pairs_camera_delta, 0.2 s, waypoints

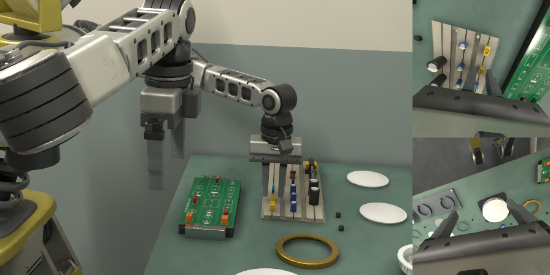R -55 39 915, -2 94 33, 20 -32 93, 110. L 148 117 1406, -2 94 33, -99 -5 10, 22. Base. Camera 1411, 2 -94 -33

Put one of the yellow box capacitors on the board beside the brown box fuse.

L: position x=-1 y=+8 z=+2 rotation rx=+0.0 ry=+0.0 rz=+0.0 | base forward=+0 left=+0 turn_left=+0.0
